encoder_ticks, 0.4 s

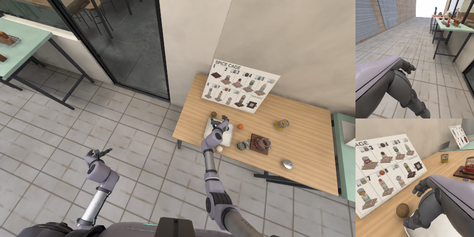R joints 1 -7 68 -70 -32 139, 554 -249 68, 72 19 -67, 26 -96 0, 65, tips 15 7 124, 24 87 125, 5 87 125, -11 40 66, -27 38 59. L joints -41 23 114 -29 -65 145, 257 476 114, 57 6 -82, 24 -97 10, 96, tips 15 12 123, 26 -105 124, 5 -106 125, -16 -106 122, -40 -102 103. Torso joints 591. Base. Camera 215 5 878, 36 3 -93, 9 -100 0
2064,1965,2819,1254,1689,3625,65,15,7,124,24,87,125,5,87,125,-11,40,66,-27,38,59,1582,2315,3347,1714,1304,3703,96,15,12,123,26,-105,124,5,-106,125,-16,-106,122,-40,-102,103,591,0,0,2048

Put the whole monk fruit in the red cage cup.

2184,1988,2571,1066,1717,3872,66,15,7,124,24,86,125,5,88,125,-11,40,66,-27,38,59,1582,2315,3347,1714,1304,3704,96,15,12,123,26,-105,124,5,-106,125,-16,-106,122,-40,-102,103,591,0,0,2048
